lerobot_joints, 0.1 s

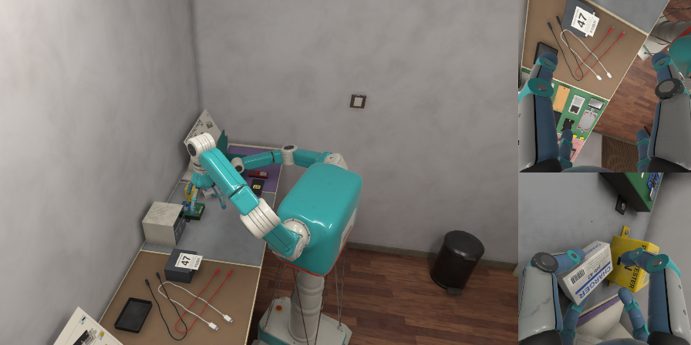R joints 66 36 -67 65 78 -31 42, 679 -115 39, 57 51 -64, 81 -23 54, 59, tips 0 -39 124, 34 0 122, 0 34 122, -40 0 123. L joints 2 144 27 80 -35 115 -72, 295 396 500, 0 0 -100, 0 -100 0, 126, tips 0 73 123, 73 0 123, 0 -73 123, -73 0 123. Torso joints 458. Base. Camera -324 1164 1319, 38 -71 -59, -87 -49 2
{"right_j1.pos": 65.6, "right_j2.pos": 36.0, "right_j3.pos": -66.8, "right_j4.pos": 65.0, "right_j5.pos": 77.7, "right_j6.pos": -30.7, "right_j7.pos": 42.2, "right_grip.pos": 47, "right_thumb_x.pos": 0.0, "right_thumb_y.pos": -39.0, "right_thumb_z.pos": 123.5, "right_index_x.pos": 33.7, "right_index_y.pos": 0.0, "right_index_z.pos": 122.5, "right_middle_x.pos": 0.0, "right_middle_y.pos": 33.7, "right_middle_z.pos": 122.5, "right_ring_x.pos": -39.9, "right_ring_y.pos": 0.0, "right_ring_z.pos": 123.4, "left_j1.pos": 2.0, "left_j2.pos": 143.7, "left_j3.pos": 27.3, "left_j4.pos": 80.3, "left_j5.pos": -34.8, "left_j6.pos": 114.6, "left_j7.pos": -72.4, "left_grip.pos": 100, "left_thumb_x.pos": 0.0, "left_thumb_y.pos": 72.7, "left_thumb_z.pos": 123.1, "left_index_x.pos": 72.8, "left_index_y.pos": 0.0, "left_index_z.pos": 123.1, "left_middle_x.pos": 0.0, "left_middle_y.pos": -72.8, "left_middle_z.pos": 123.1, "left_ring_x.pos": -72.8, "left_ring_y.pos": 0.0, "left_ring_z.pos": 123.1, "t1.pos": 458.3, "forward.pos": 0.0, "left.pos": 0.0, "turn_left.pos": 0.0}

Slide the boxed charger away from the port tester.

{"right_j1.pos": 65.6, "right_j2.pos": 36.0, "right_j3.pos": -66.9, "right_j4.pos": 64.9, "right_j5.pos": 77.7, "right_j6.pos": -30.6, "right_j7.pos": 42.2, "right_grip.pos": 44, "right_thumb_x.pos": 0.0, "right_thumb_y.pos": -34.0, "right_thumb_z.pos": 122.5, "right_index_x.pos": 32.4, "right_index_y.pos": 0.0, "right_index_z.pos": 122.2, "right_middle_x.pos": 0.0, "right_middle_y.pos": 32.5, "right_middle_z.pos": 122.2, "right_ring_x.pos": -32.4, "right_ring_y.pos": 0.0, "right_ring_z.pos": 122.3, "left_j1.pos": 1.9, "left_j2.pos": 143.8, "left_j3.pos": 27.3, "left_j4.pos": 80.3, "left_j5.pos": -34.8, "left_j6.pos": 114.6, "left_j7.pos": -72.4, "left_grip.pos": 100, "left_thumb_x.pos": 0.0, "left_thumb_y.pos": 72.7, "left_thumb_z.pos": 123.1, "left_index_x.pos": 72.8, "left_index_y.pos": 0.0, "left_index_z.pos": 123.1, "left_middle_x.pos": 0.0, "left_middle_y.pos": -72.8, "left_middle_z.pos": 123.1, "left_ring_x.pos": -72.8, "left_ring_y.pos": 0.0, "left_ring_z.pos": 123.1, "t1.pos": 458.2, "forward.pos": 0.0, "left.pos": 0.0, "turn_left.pos": 0.0}
